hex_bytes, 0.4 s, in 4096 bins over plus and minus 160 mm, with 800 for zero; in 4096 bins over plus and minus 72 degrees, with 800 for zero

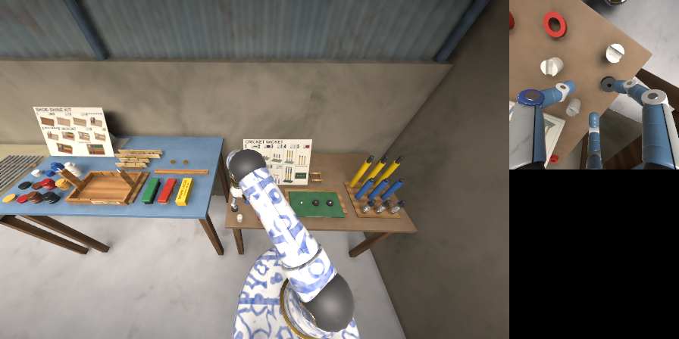R -78 823 499, 0 100 0, -100 0 2, 63, tips 0 -39 146, 34 20 147, -34 20 146. Base. Camera 917, 0 75 66, 100 0 0

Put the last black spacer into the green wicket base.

8209CA99D8008008008F0800800800800800800800800800800800800
